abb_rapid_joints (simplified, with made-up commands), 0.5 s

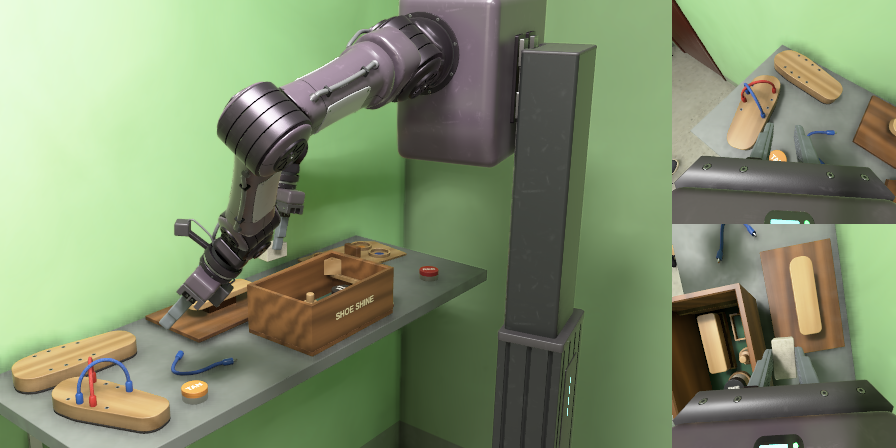R joints 76 30 -102 89 -56 -8 -108, 492 -53 153, 8 25 -97, 96 -29 0, 30. L joints 41 80 -92 119 3 -52 -77, 434 349 151, 63 22 -75, 32 -95 0, 29. Torso joints 890. Base. Camera -423 1340 729, 45 -84 -31, -88 -48 0
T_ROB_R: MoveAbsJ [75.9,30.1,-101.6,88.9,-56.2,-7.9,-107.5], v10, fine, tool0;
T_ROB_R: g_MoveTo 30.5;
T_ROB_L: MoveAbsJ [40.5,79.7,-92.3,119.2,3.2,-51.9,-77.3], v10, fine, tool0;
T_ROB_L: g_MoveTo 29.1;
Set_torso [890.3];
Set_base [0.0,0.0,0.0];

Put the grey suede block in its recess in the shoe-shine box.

T_ROB_R: MoveAbsJ [73.4,22.2,-102.0,96.9,-58.0,-15.9,-99.0], v300, fine, tool0;
T_ROB_R: g_MoveTo 20.1;
T_ROB_L: MoveAbsJ [40.6,79.6,-92.3,119.2,3.1,-52.0,-77.2], v10, fine, tool0;
